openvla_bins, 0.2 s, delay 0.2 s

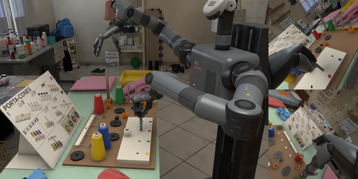R -129 -185 1222, 3 93 37, -95 14 -29, 96, tips 17 -13 122, 29 106 123, 6 107 125, -18 107 121. L 36 110 1089, -5 89 45, 87 26 -42, 0, tips 16 -43 122, 25 -60 125, 6 -56 123, -14 -43 57. Camera 623, -3 -93 -37

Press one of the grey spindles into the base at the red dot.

128 128 128 128 128 128 255 128 128 128 128 128 128 128 128 128 128 128 128 127 122 126 128 128 128 6 128 129 128 128 126 128 128 126 127 128 128 128
